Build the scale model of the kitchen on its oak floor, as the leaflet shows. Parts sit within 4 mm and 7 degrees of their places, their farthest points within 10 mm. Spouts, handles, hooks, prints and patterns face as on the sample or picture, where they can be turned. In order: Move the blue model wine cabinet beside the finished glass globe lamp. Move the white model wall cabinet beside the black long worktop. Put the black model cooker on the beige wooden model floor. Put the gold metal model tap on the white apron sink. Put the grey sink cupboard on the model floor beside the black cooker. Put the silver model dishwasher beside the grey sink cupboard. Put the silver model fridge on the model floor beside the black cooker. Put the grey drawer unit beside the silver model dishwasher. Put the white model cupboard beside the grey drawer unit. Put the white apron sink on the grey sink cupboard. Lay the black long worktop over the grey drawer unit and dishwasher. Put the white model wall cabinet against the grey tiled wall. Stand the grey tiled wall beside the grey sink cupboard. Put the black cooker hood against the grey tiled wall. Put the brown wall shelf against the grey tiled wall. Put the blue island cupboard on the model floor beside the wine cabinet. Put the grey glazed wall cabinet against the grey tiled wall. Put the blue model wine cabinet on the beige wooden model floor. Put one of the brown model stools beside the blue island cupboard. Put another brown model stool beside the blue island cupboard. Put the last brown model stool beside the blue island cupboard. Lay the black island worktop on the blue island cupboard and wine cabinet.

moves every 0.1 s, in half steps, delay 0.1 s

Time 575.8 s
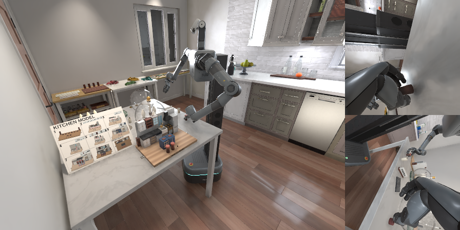C527 R468635680440577479534500406044t517516624i526577625m506577625r487540567e544531715 L525660548449570549430500429030t517476624i526429625m506430624r487460566e595576481

Lt500496500i500505500m500505500
Lt500496500i500505500m500505500
Lt500495500i500505500m500505500
Lt500498500i500503500m500505500
Lt500501500i500500499m500505500
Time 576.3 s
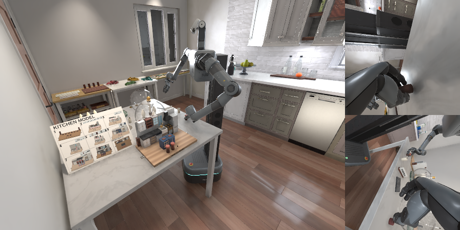C527 R468635680440577479534500406044t517516624i526577625m506577625r487540567e544531715 L525660548449570549430500429018t517471624i525436625m506437625r487460566e595576481

Lt501495499i500503499m500501499
Lt501488497i500505499m500502498r500500498
Lt501486496i499506499m500503498r500500497
Lt501488497
Li499507498r500500497
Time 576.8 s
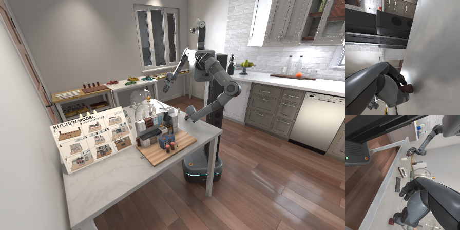C527 R468635680440577479534500406044t517516624i526577625m506577625r487540567e544531715 L525660548449570549430500429015t516469624i525436625m506439624r487460565e595576481

Lt502490497m500505498r500500497
hold
Lr500500497
hold
L500496500
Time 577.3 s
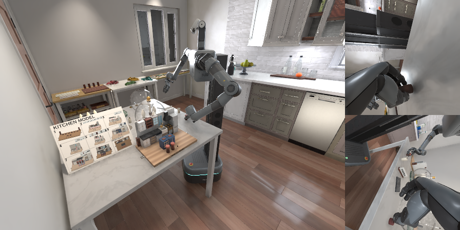C527 R468635680440577479534500406044t517516624i526577625m506577625r487540567e544531715 L525660548449571549430500429015t517469623i525437625m506439624r487460561e595576481

L500490500r500499498e506498502
L502480496
L503468490
L507464484r500499499
L507468478
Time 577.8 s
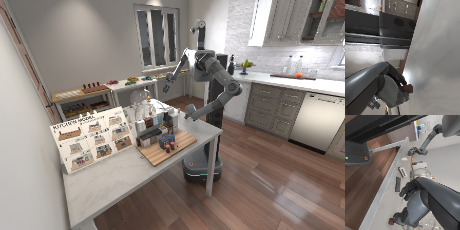C527 R468635680440577479534500406044t517516624i526577625m506577625r487540567e544531715 L525655547449571549430500429015t517469623i525437625m506439624r487459558e597573480

L507478482
L503488490
L502496494
hold
hold
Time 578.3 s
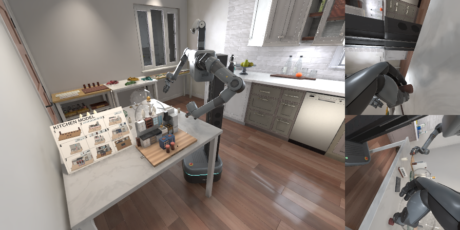C527 R468635680440577479534500406044t517516624i526577625m506577625r487540567e544531715 L526650543449571549430500428015t517469623i525437625m506439624r487458557e599568478

hold
L505496486500498500500
L512490465500496500500
L518486443500492498500
L519484427500490498500
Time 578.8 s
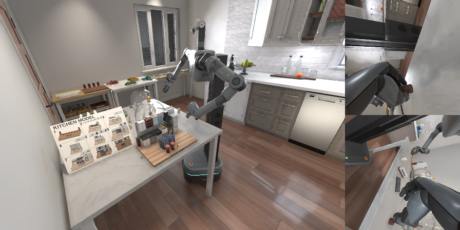C527 R468635680440577479533500406044t517516624i526577625m506577625r487540567e544531715 L528649538448571548432500427015t517469623i525437625m506439624r487458557e601565477

L515482413500486500500t501489497i499508497r500499499
L510482403500484500500t501488497m500505498
L504486400498482500500t501486496i499509497
L496488398498482498500m500506497
L490488398500482498500
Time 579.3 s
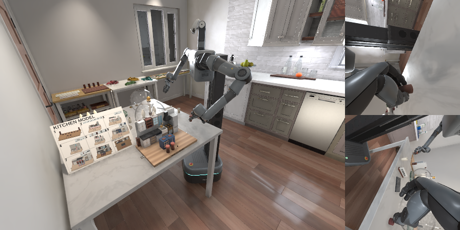C527 R468635680440577479534500406044t517516624i526577625m506577625r487540567e544531715 L531645512443572540443500418015t516469623i525437624m506439624r486457556e607553478

L484490399500480500500
L478492401498480500500
L472494402498480500500
L466496402500480500500
L462498404500480500500
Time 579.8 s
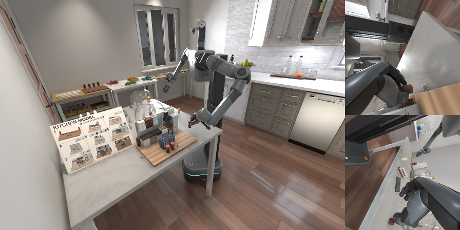C527 R468635680440577479534500406044t517516624i526577625m506577625r487540567e544531715 L526643486438572530457500410015t516469623i525437624m506439624r486457556e606553477

L454500409498480500500
L448504411498478500500
L444508413500478500500
L441512420500482500500
L444518435500484500500
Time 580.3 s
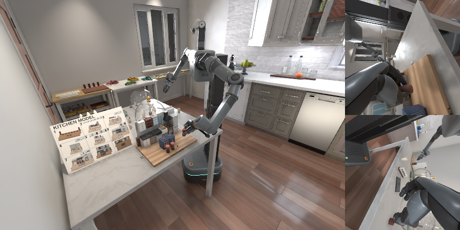C527 R468635680440577479534500406044t517516624i526577625m506577625r487540567e544531715 L512644458433572517477501403015t516469623i525437624m506439624r486457556e595561472

L451522451498486500500
L466526468498492500500
L479526483498496500500
L490520493
L496514496
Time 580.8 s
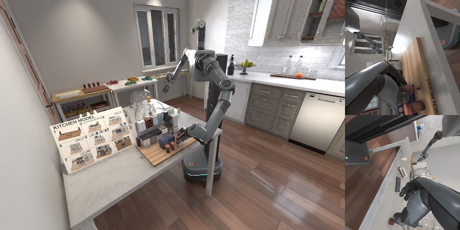C527 R468635680440577479533500406044t517516624i526577625m506577625r487540567e544531715 L502650448432572511485501401015t516469623i525437624m506439624r486457556e581569470

L500510500
hold
L500502500
hold
hold
hold
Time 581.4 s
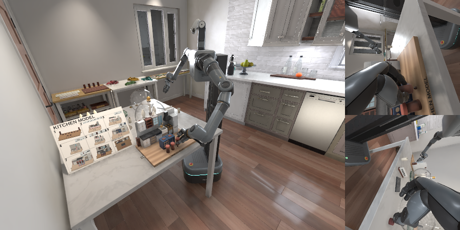C527 R468635680440577479534500406044t517516624i526577625m506577625r487540567e544531715 L501652448432572511485500401015t516469623i525437624m506439624r486457556e580571470

L500504500
L500508500
L500510500
L500510500t503486496i499510497m500505498
L500508500
L500504500
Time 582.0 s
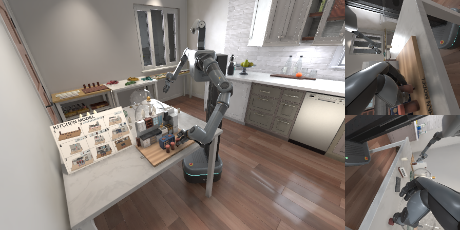C527 R468635680440577479534500406044t517516624i526577625m506577625r487540567e544531715 L501654448432572511485500401015t516469623i525437624m506439624r486457556e579572470

L500502500
L500502500
L502502500
hold
L500502500
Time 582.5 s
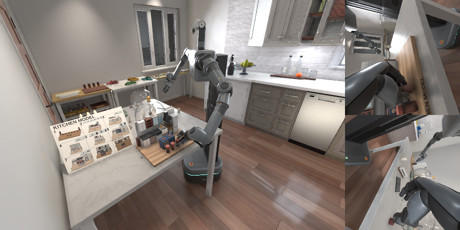C527 R468635680440577479534500406044t517516624i526577625m506577625r487540567e544531715 L501655448432572511485500401015t517470623i525437624m506440624r486457556e578573470

hold
hold
hold
L500502500
L500504500
L500506500
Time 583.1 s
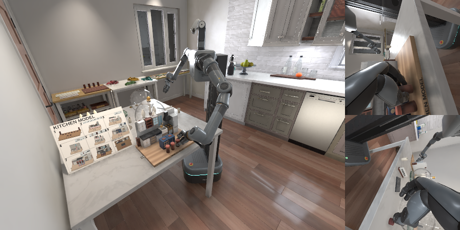C527 R468635680440577479534500406044t517516624i526577625m506577625r487540567e544531715 L501656448432572511485500401015t517470623i525437624m506440624r486457556e578573471

L500508500
L500506500
L500506500
hold
L502506500
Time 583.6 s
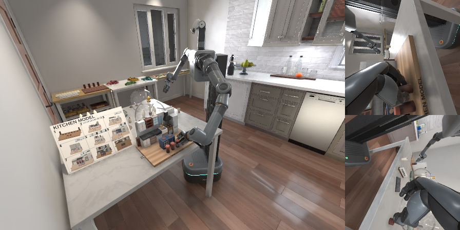C527 R468635680440577479534500406044t517516624i526577625m506577625r487540567e544531715 L501657448432572511485500401015t517470623i525437624m506439624r486457556e577574471

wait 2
Lt502489497i499508498m500503499
Lt501496499i500503499m500501499
Lt500501500i500499500m500499500
Lt500501500m500499500
Lt500501500i500498500m500498500
Lt501502500i500497500m500497500
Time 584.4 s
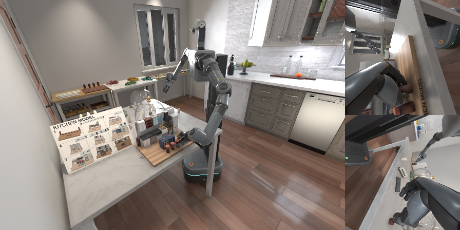C527 R468635680440577479533500406044t517516624i526577625m506577625r487540567e544531715 L501657448432572511485500401018t516472624i525436624m506438624r486457556e577574471

Lt501505500i501494500m500493500r500501502
Lt501506500i501494500m500492500r500501505
Lt500504500r500501505
Lr500501505
Lr500501505
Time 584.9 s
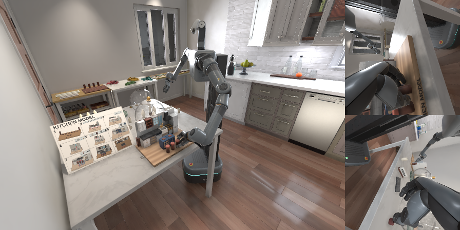C527 R468635680440577479534500406044t517516624i526577625m506577625r487540567e544531715 L501657448432572511485500401031t517477624i526429624m506430624r487458560e577574471

L504496500r500501504
L512490497r500501503
L520486497
L528484498
L536474502r500500501
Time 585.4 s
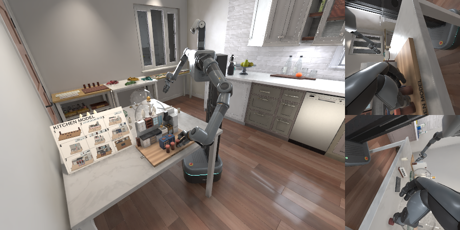C527 R468635680440577479533500406044t517516624i526577625m506577625r487540567e544531715 L504656447432572511485500401033t517478624i526429624m506429624r487460566e579573471

L544466505e548474505
L543466507
L533470510
L516482505
L504494502
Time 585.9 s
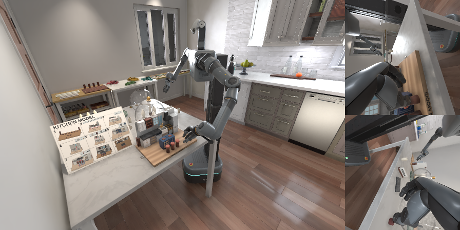C527 R468635680440577479534500406044t517516624i526577625m506577625r487540567e544531715 L514648449432572510485500401033t517478624i526429624m506429624r487460567e591565472

hold
hold
hold
L502500500
hold
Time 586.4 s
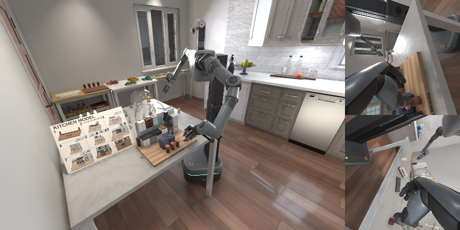C527 R468635679440577479534500406044t517516624i526577625m506577625r487540567e544531715 L515647449432572510485500401033t517478624i526429624m506429624r487460567e592565472

L502502500
hold
hold
hold
L507500512500504500500t500506500i501494500m500494500
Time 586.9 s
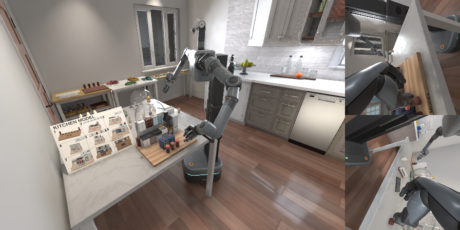C527 R468635680440577479533500406044t517516624i526577625m506577625r487540567e544531715 L515647449432572510485500401033t517478624i526429624m506429624r487460567e592565472

L514500525500510500500t500511500i501489500m500488500
L520500537500516498500t500516500i501484500m500484500
L525498545500520498500t500514500i501487500m500486500
L527498552500522498500i501492500
L530500556500524500500
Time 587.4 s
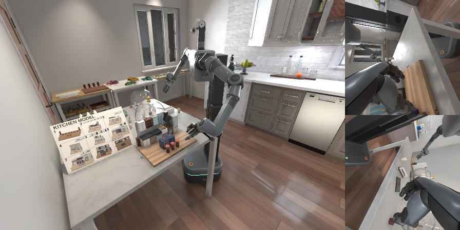C527 R468635680440577479533500406044t517516624i526577625m506577625r487540567e544531715 L520647458434573519472500404066t517494624i527412625m506411624r487460567e595562472

L532500556500524500500
L532500558500524500500
L530500564502524500500
L528502570502524500500
L527502578500526500500
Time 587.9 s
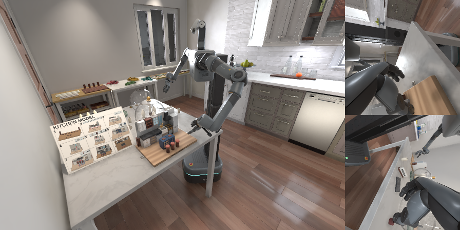C527 R468635680440577479534500406044t517516624i526577625m506577625r487540567e544531715 L528647476440573533452500412071t516497624i528410625m506409624r487460567e600557474

L526500589500524500500
L522500599500522498500
L518502603498520498500
L513502605496518496500
L507500608496514494500
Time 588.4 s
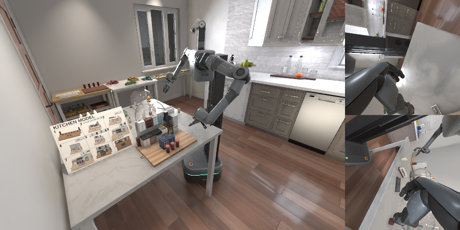C527 R468635680440577479533500406044t517516624i526577625m506577625r487540567e544531715 L534647499448574543436499423071t516497624i528410625m506409624r487460567e603552475

L499498608496512494500
L495496607496510492500
L489494605493506490500
L483492605491504491500e461532486
L475488606489504489500e449548487
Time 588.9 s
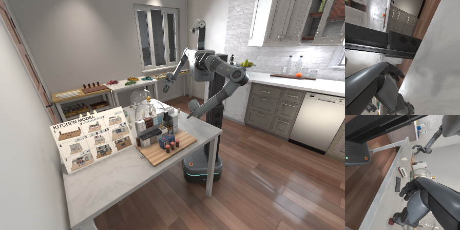C527 R468635680440577479533500406044t517516624i526577625m506577625r487540567e544531715 L533646532458580543428500431071t517497624i528410625m506409624r487460567e599554472

L466484602489502487500e435562490
L456480599487498487500e426576499
L450478597487496485500
L446478596487494485500
L444480594487492485500
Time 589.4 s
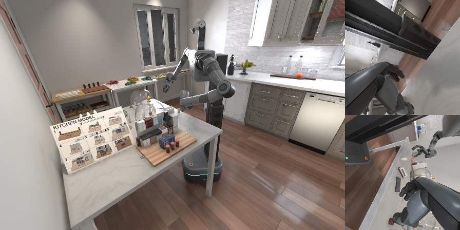C527 R468635680440577479533500406044t517516624i526577625m506577625r487540567e544531715 L523642560468589533428500430071t517497624i528410625m506409624r487460567e580572471

L440480594487490483500
L438482592487490483500e390586573
L434484590487490483500e391572585
L431486588487488483500
L429488587487486485500
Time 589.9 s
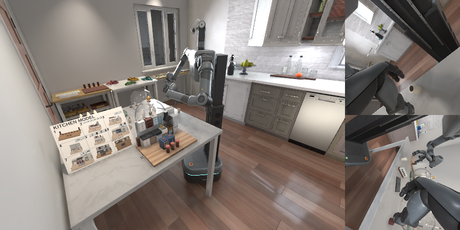C527 R468635680440577479533500406044t517516624i526577625m506577625r487540567e544531715 L506637584480596519435501424071t517497624i528410625m506409624r487460567e551596488

L429490585489486487500
L427494581491486487500
L423498577491488487500
L419500575493488488500
L416502571495486490500
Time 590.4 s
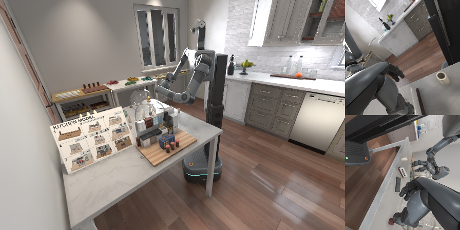C527 R468635680440577479533500406044t517516624i526577625m506577625r487540567e544531715 L486636607493600506444501417071t517497624i528410625m506409624r487460567e523600513

L414506568496486492500e428462573
L414512564498486494500
L417526557500488496500
L429538549500490496500
L458544529500494498500
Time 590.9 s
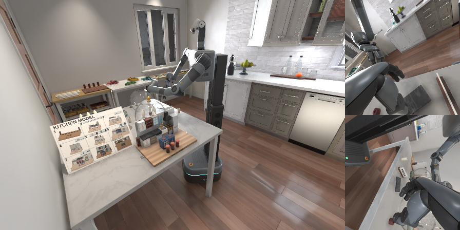C527 R468635680440577479533500406044t517516624i526577625m506577625r487540567e544531715 L463640624500600501454501411071t517497624i528410625m506409624r487460567e505590535

L485546509
L496534498e500500502
L500520496e498498494
R500498498 L498510496500498502500
L500506498
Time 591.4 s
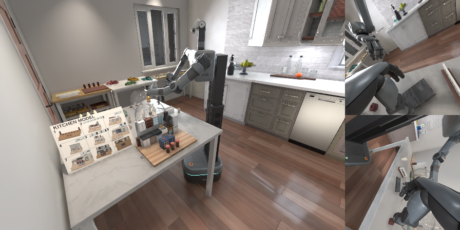C527 R468635680440577479534500406044t517516624i526577625m506577625r487540567e544531715 L460649626501600501456501410071t517497624i528410625m506409624r487460567e502586543

hold
hold
hold
hold
hold
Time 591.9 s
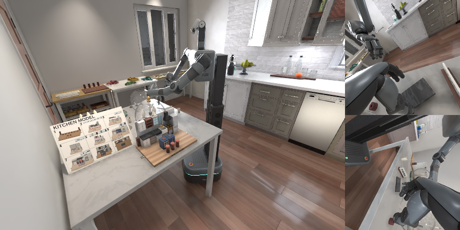C527 R468635680440577479534500406044t517516624i526577625m506577625r487540567e544531715 L460649626500600501456501410071t517497624i528410625m506409624r487460567e503587543

L498500500
hold
hold
hold
L519512491
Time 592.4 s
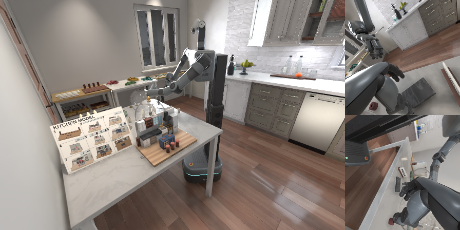C527 R468635680440577479534500406044t517516624i526577625m506577625r487540567e544531715 L460649626500600501456501410071t517497624i528410625m506409624r487460567e502586543

L535528482500502500500
L529546484
L518556493
L508552498
L500538502
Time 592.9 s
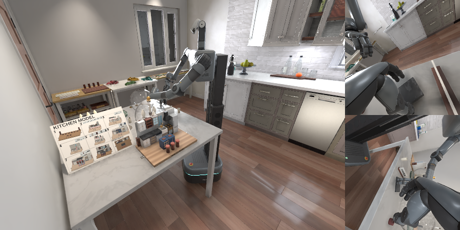C527 R468635679440577479534500406044t517516624i526577625m506577625r487540567e544531715 L466660624500600501455501410071t517497624i528410625m506409624r487460567e506591540

L500522500
L500512498500500500500e494494500
hold
Lm500500501
Lt500497500
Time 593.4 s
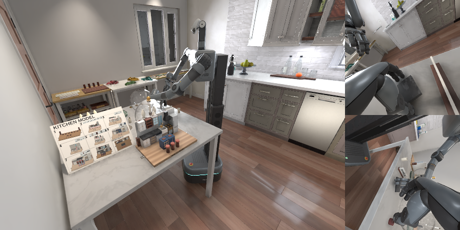C527 R468635680440577479533500406044t517516624i526577625m506577625r487540567e544531715 L466663624500600501456501410073t517499623i528410625m506409624r487460567e506590542

hold
Lt500495500i500503500m500503501
L500508496t500493500i500505500m500505500
L500504496i499505500
Lt500493500i500505500
L502506500t500493500i500505500m500505500
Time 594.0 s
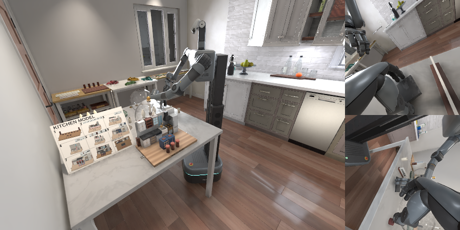C527 R468635680440577479534500406044t517516624i526577625m506577625r487540567e544531715 L465663624500600501455501410067t517497623i527414625m506412624r487460567e506590542

L502508500t500493500i500505500m500505500
Li500505500
L500510498t500492500i500505500m500505500
Lt500492501m500505500
L500508496i500505500m500505500
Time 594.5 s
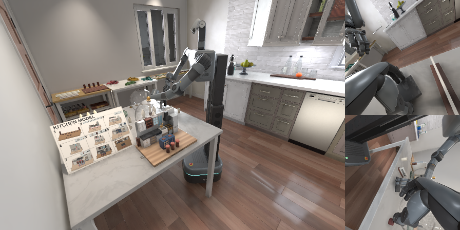C527 R468635680440577479534500406044t517516624i526577625m506577625r487540567e544531715 L466663624500600501455501410060t517495623i527419625m506417624r487460567e506590542

Lm500505500
L502506498t500498500i500501500m500499500
Lt501491500i500503500m500502500r500500499
Lt501483499i499507499m500506499r500500497
L500506498t502477498i499509499m500509498
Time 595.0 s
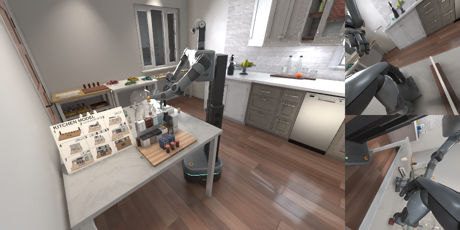C527 R468635680440577479533500406044t517516624i526577625m506577625r487540567e544531715 L466663624500600500455501410056t516494623i526421625m506421624r487460567e506590542

Lr500500497
Lt502477498i499510499m500509498r500500497
Lt502477498r500500497
Lm500509498r500500497
L502504500r500500497
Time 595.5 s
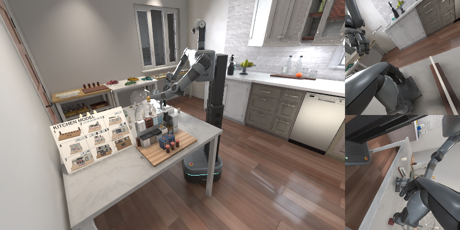C527 R468635679440577479534500406044t517516624i526577625m506577625r487540567e544531715 L466663624500600500455500410053t516492623i526423625m506422624r487460562e506590542

L502502500
L500496500r500499497
L502488500
L502480498
L506468496i499511498r500499499
